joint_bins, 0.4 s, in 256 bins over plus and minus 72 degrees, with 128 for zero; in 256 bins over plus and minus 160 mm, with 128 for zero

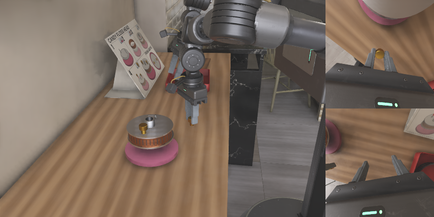R joints 116 27 -109 120 -69 -3 -10, 526 -166 150, 34 7 -94, 20 -98 0, 66. L joints 107 8 -110 101 -69 13 23, 494 65 75, 0 0 -100, 36 -93 0, 24. Torso joints 706. Base. Camera 629 941 562, -4 -89 -45, -100 7 -5

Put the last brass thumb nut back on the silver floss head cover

128 128 128 128 128 128 128 153 134 126 124 113 127 139 197 1 129 128 128 128
